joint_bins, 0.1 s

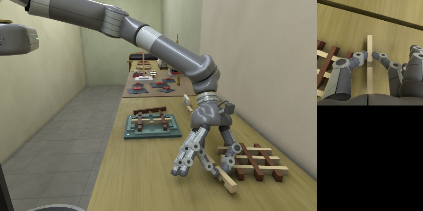R joints -15 101 -70 76 51 51 129, 598 -398 45, -12 -56 -82, -99 13 6, 7, tips 0 -17 175, 30 113 167, 0 13 178, -30 113 166. Torso joints 886. Camera 275 -767 378, 36 88 -32, 93 -38 0

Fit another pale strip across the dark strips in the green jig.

120 123 129 141 136 123 115 0 128 128 128 128 126 130 128 128 128 128 126 129 128
